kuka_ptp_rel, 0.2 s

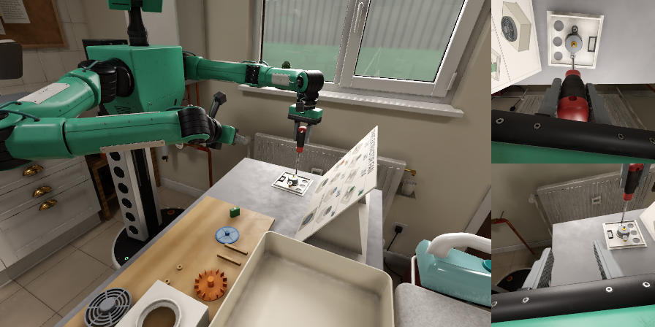R joints 71 71 -74 112 -44 50 -64, 539 -219 234, 11 88 -46, 99 -12 1, 56. L joints 88 3 -81 51 -97 95 -60, 737 -9 182, 0 0 -100, -95 31 0, 33. Torso joints 664. Base. Camera 810 -886 525, -28 84 -47, 94 33 3

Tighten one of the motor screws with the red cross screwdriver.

L: PTP_REL {A1 -0.47, A2 -0.18, A3 -0.12, A4 -0.39, A5 -0.27, A6 -0.38, A7 5.57}
L: GRIP(0.1)
